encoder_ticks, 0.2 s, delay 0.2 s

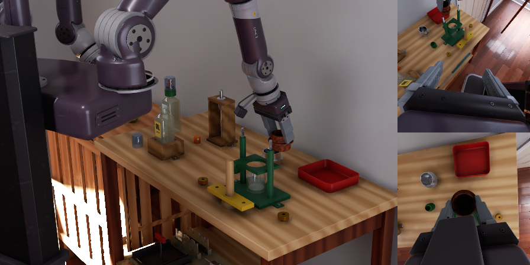R joints 18 42 37 84 1 -6 -1, 501 -335 165, 35 -12 -93, -32 -95 0, 53. L joints -10 1 58 123 117 44 -8, 282 8 285, 17 -66 -73, -98 -18 -7, 94. Torso joints 947. Base. Camera -990 -1099 813, 77 53 -36, 56 -83 -3
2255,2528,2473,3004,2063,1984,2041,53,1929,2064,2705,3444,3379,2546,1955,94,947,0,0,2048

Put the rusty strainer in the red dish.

2291,2719,2338,2776,2050,2151,2055,43,1928,2063,2705,3445,3380,2546,1955,94,947,0,0,2048
